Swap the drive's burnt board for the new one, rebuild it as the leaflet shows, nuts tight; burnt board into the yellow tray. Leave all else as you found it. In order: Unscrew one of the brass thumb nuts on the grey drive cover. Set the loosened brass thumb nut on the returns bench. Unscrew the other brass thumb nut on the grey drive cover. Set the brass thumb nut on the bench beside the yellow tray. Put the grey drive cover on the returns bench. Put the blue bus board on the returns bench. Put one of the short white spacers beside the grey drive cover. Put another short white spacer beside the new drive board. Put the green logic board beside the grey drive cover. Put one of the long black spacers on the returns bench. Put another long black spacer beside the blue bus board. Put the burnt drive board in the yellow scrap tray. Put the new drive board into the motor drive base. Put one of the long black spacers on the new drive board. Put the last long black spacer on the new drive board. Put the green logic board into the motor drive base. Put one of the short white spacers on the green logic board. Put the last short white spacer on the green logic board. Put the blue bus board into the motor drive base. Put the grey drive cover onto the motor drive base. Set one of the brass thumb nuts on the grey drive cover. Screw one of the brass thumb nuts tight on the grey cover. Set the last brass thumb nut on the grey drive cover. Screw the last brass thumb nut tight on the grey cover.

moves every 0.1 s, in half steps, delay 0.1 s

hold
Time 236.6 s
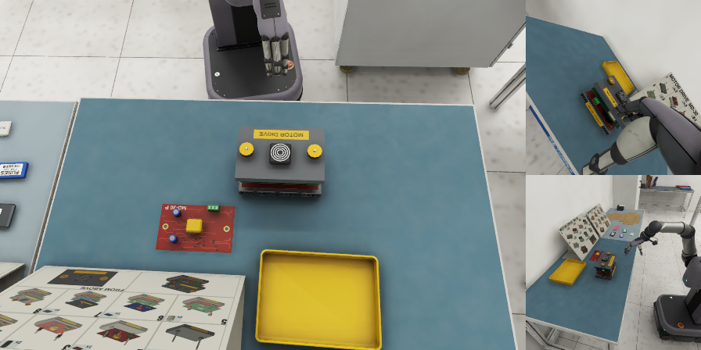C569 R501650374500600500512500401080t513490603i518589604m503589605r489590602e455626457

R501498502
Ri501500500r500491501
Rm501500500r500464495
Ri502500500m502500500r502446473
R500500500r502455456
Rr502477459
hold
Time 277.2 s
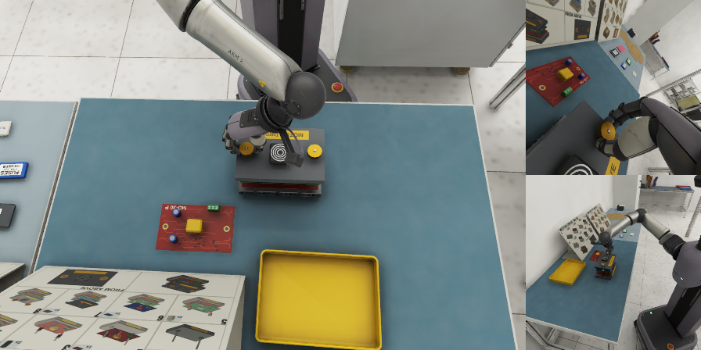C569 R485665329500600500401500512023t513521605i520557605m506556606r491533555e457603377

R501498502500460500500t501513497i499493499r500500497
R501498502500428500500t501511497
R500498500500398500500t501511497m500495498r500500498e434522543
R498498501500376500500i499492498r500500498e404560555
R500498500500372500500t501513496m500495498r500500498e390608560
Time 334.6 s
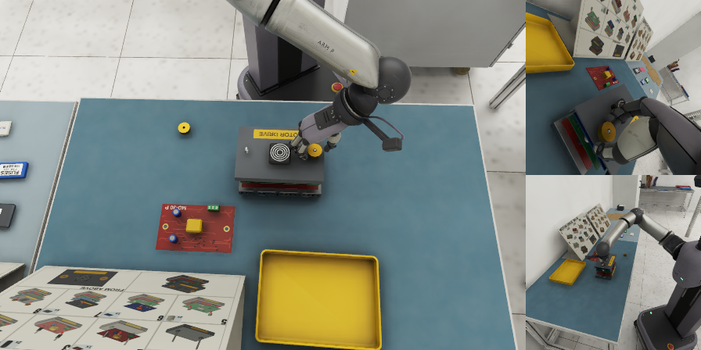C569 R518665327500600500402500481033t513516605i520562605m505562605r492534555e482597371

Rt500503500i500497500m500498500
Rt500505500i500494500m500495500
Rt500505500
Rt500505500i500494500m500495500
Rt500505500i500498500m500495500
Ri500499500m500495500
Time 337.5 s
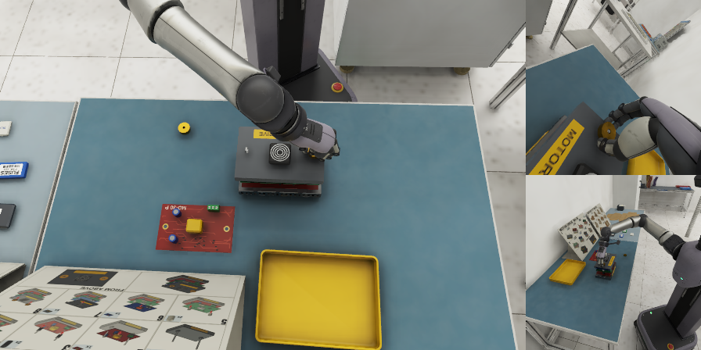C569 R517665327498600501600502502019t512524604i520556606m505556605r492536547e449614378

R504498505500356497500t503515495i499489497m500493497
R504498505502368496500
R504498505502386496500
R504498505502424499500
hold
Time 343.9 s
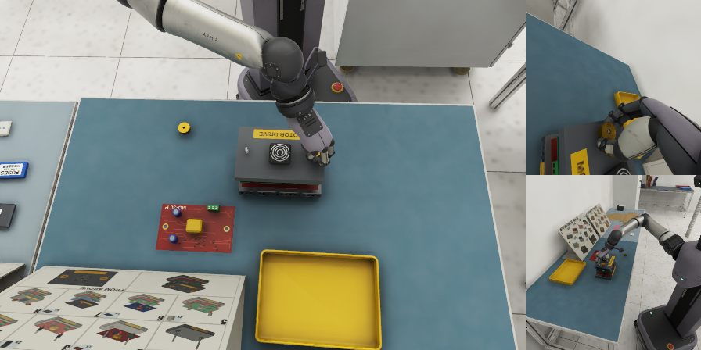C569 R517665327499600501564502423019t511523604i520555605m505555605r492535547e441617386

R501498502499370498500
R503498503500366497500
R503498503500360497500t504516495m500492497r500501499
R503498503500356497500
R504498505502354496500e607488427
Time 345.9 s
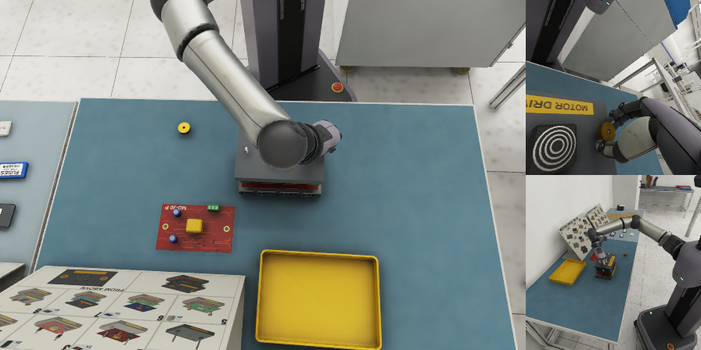C569 R517665327499600500587501550026t513519604i520558605m505558605r492536546e455613374

R503496503500642497500t500498500m500505500r500497505
R505496503499638496500m500502500r500498506
R505496503499632496500r500499505e446524548
R508496503499628496500m500499500r500500504
R507496502499628496500e485502516
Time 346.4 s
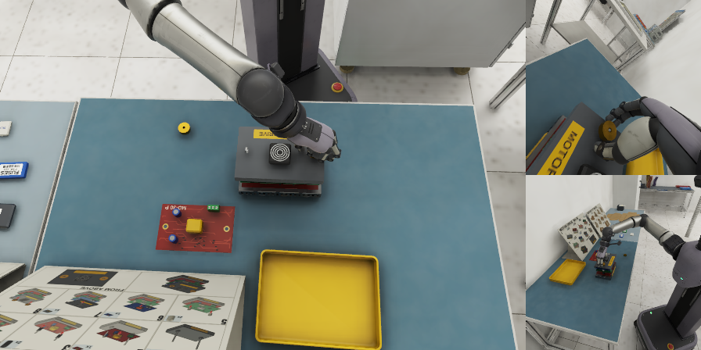C569 R517665327498600500594502465033t513517604i520561605m505563605r492534553e442616384

R506496500497628497500
R504496499496632498500
R503496497496636498500
R503496497496642498500e585412463
R502496499496644498500
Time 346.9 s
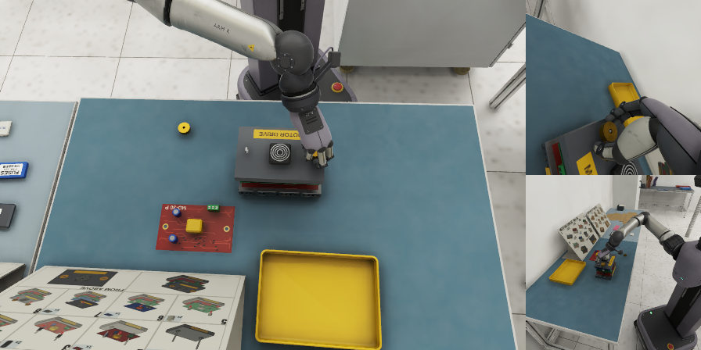C569 R518665328499600502521502402032t513517604i520561605m505562605r492534555e448606383

R502496499496646501500
R503496500496646501500e629444456
R503498500497646503500
R504498502498640501500
R504498502498628501500e597500468
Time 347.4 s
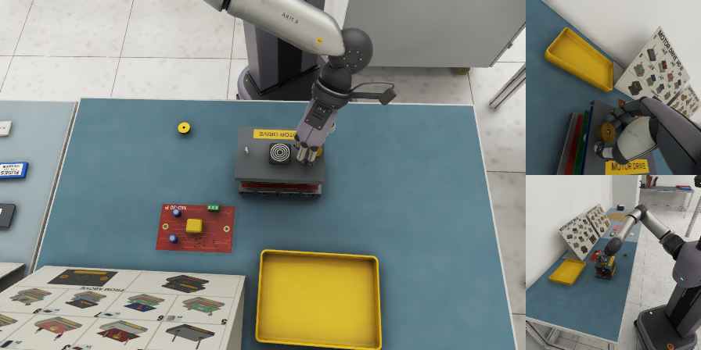C569 R517665327500600501435501424032t513517604i520561605m505562605r492534555e468596376

R504498505498604501500
R504498505498566501500
R503498503
hold
hold
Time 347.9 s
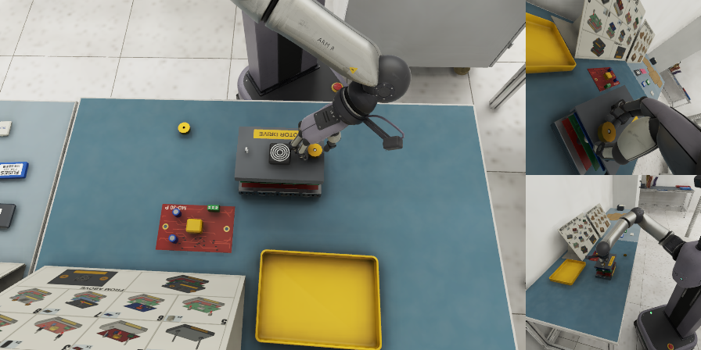C569 R518665327500600500402500480032t513517604i520561605m505562605r492534555e482596371

hold
Rt500503500i499497500m500497500
Rt500505500i499495500m500495500
hold
Rt500504500i500495500m500495500
Rt500504500i501500500m500495500
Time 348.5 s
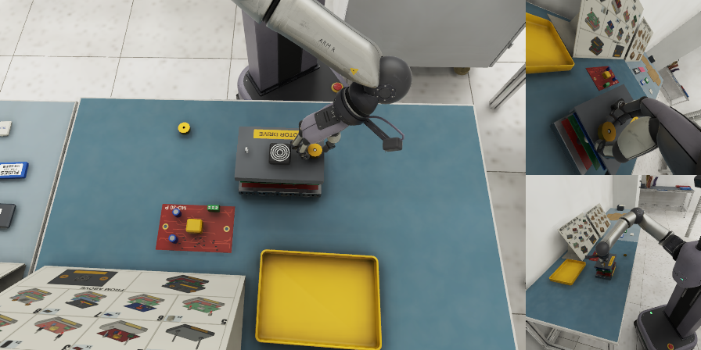C569 R518665327500600500402500481025t513520604i520558605m505558605r492534555e482596371

Rt500504500m501495500
Rt500504499i500497499m500498499
Rt500509498i499494499m500496498r500500498
Rt500510497m500495497
R501498502500492500500t501511497i499494499m500494498r500500497
R501498502500480500500
R501498502500452500500r500500498
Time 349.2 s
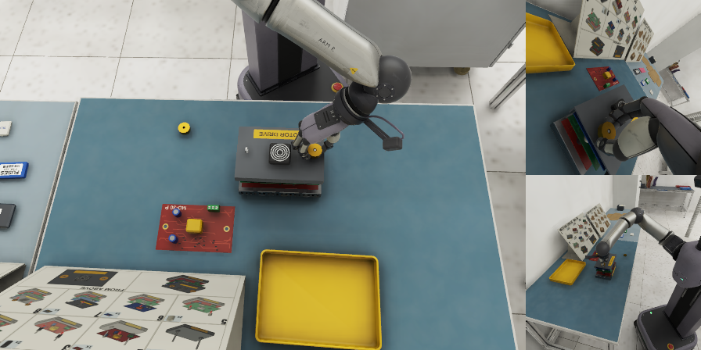C569 R518665327500600500403500477020t513523604i520557606m505556605r492534552e482596371

R501498502500424500500r500500498e447496515
R501498502500396500500
R501498502500380500500r500500498
R501498502500370500500t501511497r500500498e387524535
R501498502500366500500t501513496i499493498m500494497
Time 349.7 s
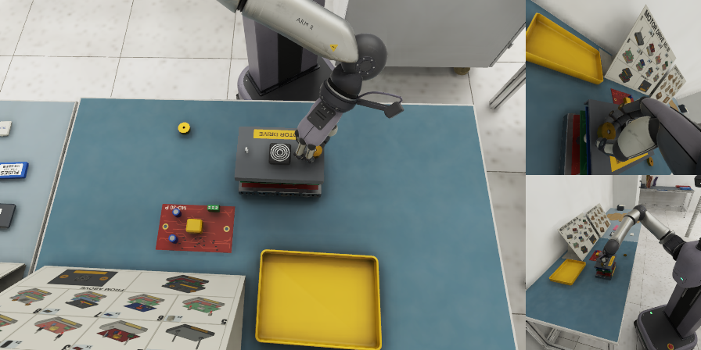C569 R517665327500600500432500427020t513523604i520556605m505555605r492534550e471595375

R503498503500364500500t501515495r500501498
R504498502499364498500t501516495i499492498m500493497
R504498502499364498500m500494498e395594542
R503498503497364500500r500501499
R503498503497364500500
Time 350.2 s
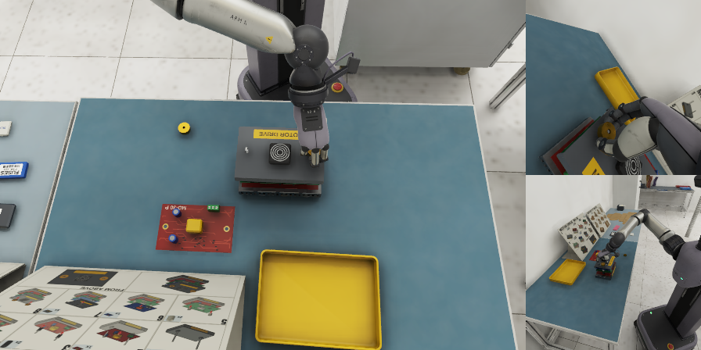C569 R517665327500600502520502402020t513523604i520556605m505555605r492535548e448607383

R504498502497366500500
R503498500499368498500e490538498
R503498500499370498500
R503498500497368497500
R503498500497366497500
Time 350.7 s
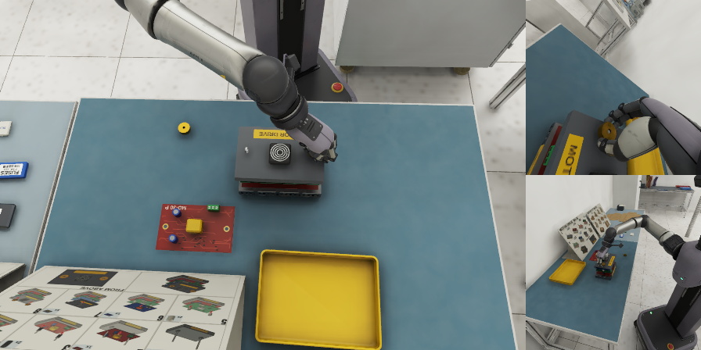C569 R517665327498600501590502457019t512524604i520556605m505556605r492536547e441618385

R503498500499364496500
R504498502500362497500
R504498502500362497500
R505498503500362497500
R505498503500370497500
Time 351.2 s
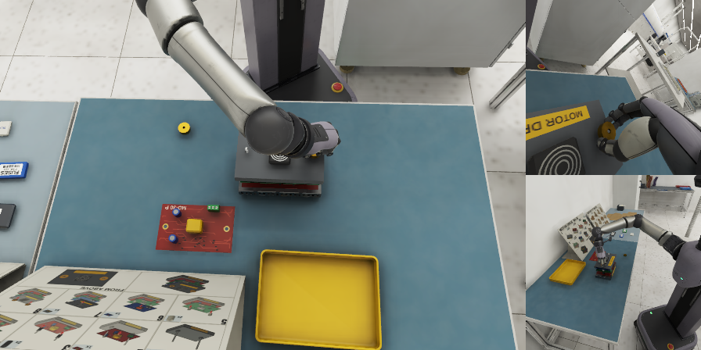C569 R517665327499600500587501549019t512524604i520556605m505556605r492536547e455613374

R505498503502382499500t503515496m500492497
R503498503502412499500
R503498503502446499500
R501498504500476500500
hold
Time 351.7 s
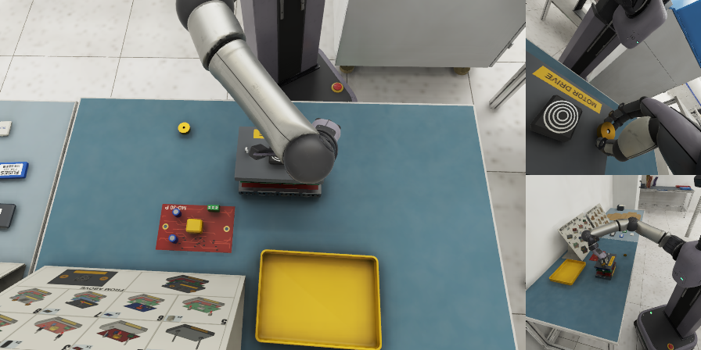C569 R518665327501600501538499592019t513523604i520556605m505555605r492536547e473613366

hold
hold
Rt502516495m499495498
R501494502
R501490502
R501488502
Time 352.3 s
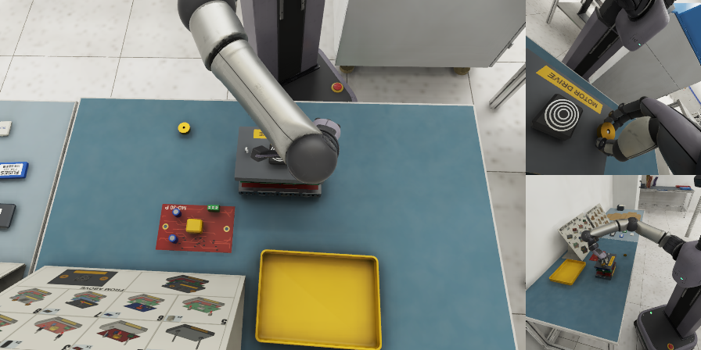C569 R518664327500600500538500593019t513523604i520556605m504554605r492536547e473612366

R501488504
R500490503
hold
hold
hold
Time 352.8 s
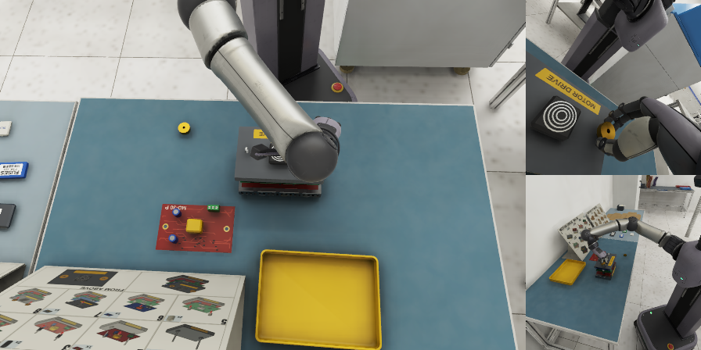C569 R518663327500600500538500593019t514523604i520556606m504554605r492536547e473612366

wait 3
R501498504
hold
hold
Rt500515495m501495498e496508498
hold
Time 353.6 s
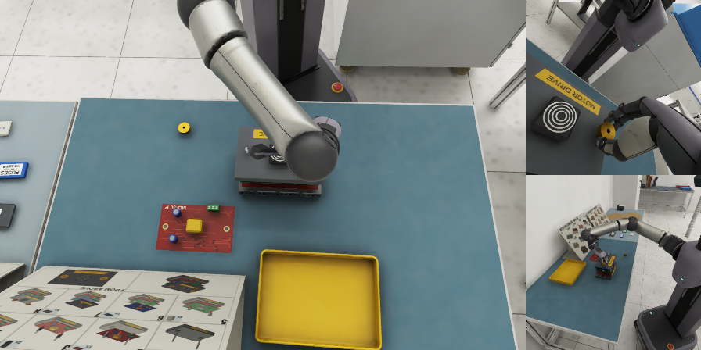C569 R518663327500600500538500593019t514523604i520556606m504554605r492536547e473612366

Re490526495
Re488534495
Re486540496
Re489544494
Re492544494
